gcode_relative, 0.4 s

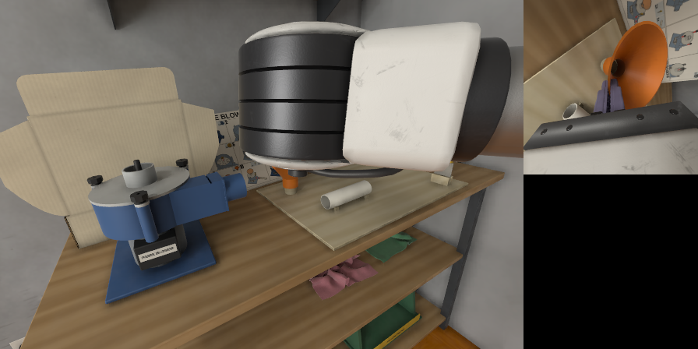R 907 -25 120, 55 -17 -82, 78 -24 58, 3. Base. Camera 359 353 362, 84 -41 -36, -46 -88 -9

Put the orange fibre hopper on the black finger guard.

G91 G1 X-1.5 Y7.6 Z84.6 A0.0 B0.0 C0.0 S3.4
